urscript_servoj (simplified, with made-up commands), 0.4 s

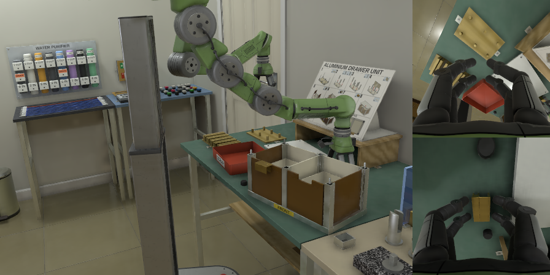R joints -11 31 8 46 148 102 64, 592 -94 24, 0 0 -100, -11 99 0, 42, tips 18 -29 146, 18 29 147, -18 29 146, -18 -29 147. L joints 37 -21 91 41 123 144 -126, 409 445 235, 0 0 -100, 84 -54 0, 18, tips 18 17 146, 18 -17 146, -18 -17 146, -18 17 147. Torso joints 826. Base. Camera 63 -1404 621, 3 95 -30, 100 -5 -6
right: servoj([-0.2003, 0.5419, 0.1371, 0.8012, 2.5842, 1.7860, 1.1092])
right: rq_move(170)
right: set_thumb([0.018, -0.029, 0.146])
right: set_index([0.018, 0.029, 0.147])
right: set_middle([-0.018, 0.029, 0.146])
right: set_ring([-0.018, -0.029, 0.147])
left: servoj([0.6462, -0.3669, 1.5853, 0.7213, 2.1448, 2.5133, -2.2066])
left: rq_move(219)
left: set_thumb([0.018, 0.017, 0.146])
left: set_index([0.018, -0.017, 0.146])
left: set_middle([-0.018, -0.017, 0.146])
left: set_ring([-0.018, 0.017, 0.147])
set_torso([0.826])
set_base([0.000, 0.000, 0.0000])

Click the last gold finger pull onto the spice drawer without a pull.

right: servoj([-0.2001, 0.5503, 0.1279, 0.7910, 2.5921, 1.7689, 1.1167])
right: rq_move(207)
right: set_thumb([0.018, -0.022, 0.146])
right: set_index([0.018, 0.022, 0.147])
right: set_middle([-0.018, 0.023, 0.146])
right: set_ring([-0.018, -0.021, 0.147])
left: rq_move(218)
left: set_index([0.018, -0.017, 0.147])
left: set_ring([-0.018, 0.016, 0.146])
set_base([0.000, 0.000, -0.0001])
